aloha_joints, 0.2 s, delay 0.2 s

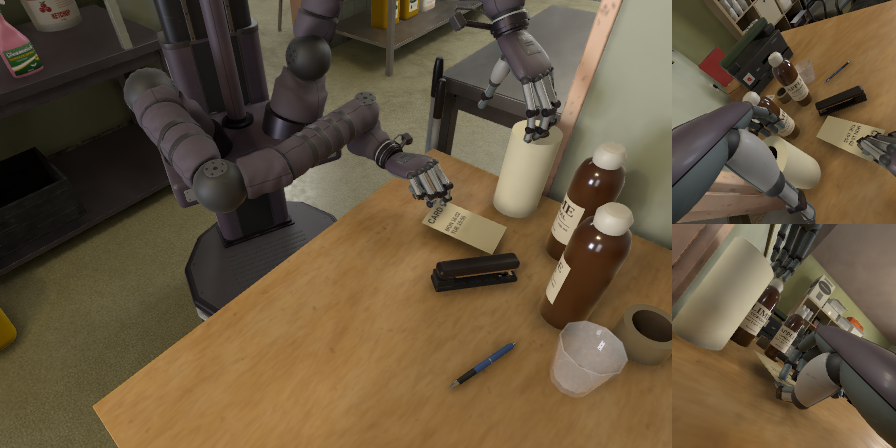R joints -1 98 71 106 0 -96 -91, 544 284 31, 69 19 -70, 69 14 71, 0, tips 13 40 136, 17 48 123, 7 35 80, -9 32 70, -22 32 63. L joints 8 0 -2 109 -19 32 -4, 547 399 211, 0 0 -100, -100 0 0, 114, tips 15 24 137, 21 -109 141, 4 -109 141, -13 -110 136, -28 -111 118. Torso joints 379. Camera 1076 -193 648, -66 29 -69, 43 90 -5
[0.139, 0.003, -0.027, 1.897, -0.327, 0.561, -0.066, 1.00, 0.015, 0.024, 0.137, 0.021, -0.109, 0.141, 0.004, -0.109, 0.141, -0.013, -0.110, 0.136, -0.028, -0.111, 0.118, -0.011, 1.718, 1.243, 1.845, -0.002, -1.670, -1.587, 0.00, 0.013, 0.040, 0.136, 0.017, 0.048, 0.123, 0.007, 0.035, 0.080, -0.009, 0.032, 0.070, -0.022, 0.032, 0.063, 0.379]

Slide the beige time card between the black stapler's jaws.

[0.139, 0.003, -0.027, 1.898, -0.328, 0.559, -0.067, 1.00, 0.015, 0.024, 0.137, 0.021, -0.109, 0.141, 0.004, -0.109, 0.141, -0.013, -0.110, 0.136, -0.028, -0.111, 0.118, -0.009, 1.733, 1.260, 1.718, -0.015, -1.588, -1.599, 0.00, 0.015, 0.048, 0.133, 0.017, 0.046, 0.123, 0.007, 0.035, 0.080, -0.009, 0.032, 0.070, -0.022, 0.032, 0.063, 0.380]
